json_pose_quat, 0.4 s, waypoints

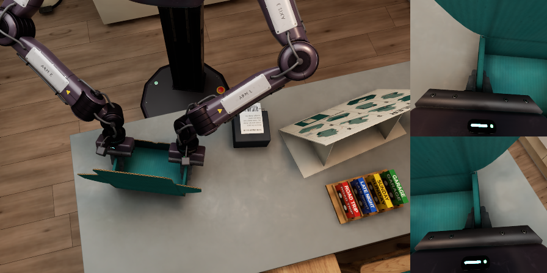R 550 -119 33, 54 0 -84, 0 -100 0, 9. L 550 111 33, 54 0 -84, 0 -100 0, 9. Base. Camera 759 201 1075, -32 -4 -95, -12 99 0
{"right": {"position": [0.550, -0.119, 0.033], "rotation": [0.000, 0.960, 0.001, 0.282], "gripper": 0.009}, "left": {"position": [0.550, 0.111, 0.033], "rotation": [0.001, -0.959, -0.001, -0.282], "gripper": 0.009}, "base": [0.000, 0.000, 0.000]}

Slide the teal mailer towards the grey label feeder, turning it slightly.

{"right": {"position": [0.549, -0.117, 0.032], "rotation": [0.000, 0.959, 0.000, 0.282], "gripper": 0.006}, "left": {"position": [0.550, 0.112, 0.032], "rotation": [0.000, -0.958, -0.001, -0.286], "gripper": 0.006}, "base": [-0.031, 0.107, -0.149]}
